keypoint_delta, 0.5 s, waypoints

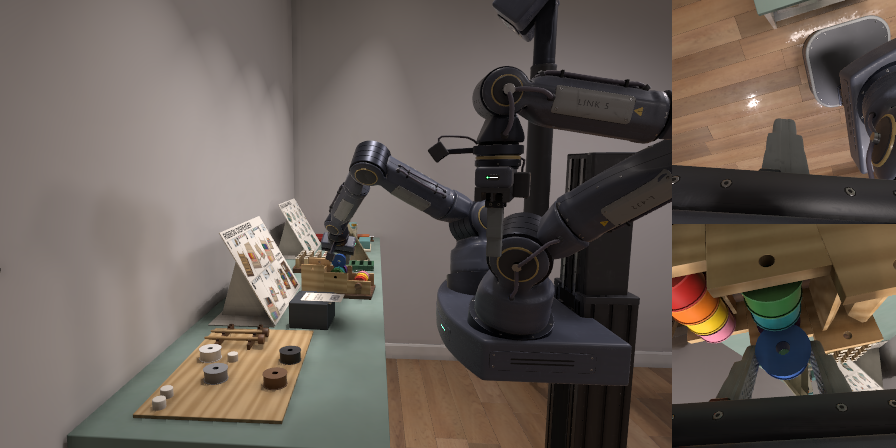R 11 326 1553, 3 70 71, -98 -13 17, 49. L 236 122 658, 0 100 0, 43 0 90, 0. Base. Camera 444, 0 13 99, 100 0 0

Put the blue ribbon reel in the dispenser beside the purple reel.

R500537500514505497486499503 L500500500502500503498501495 B500500500
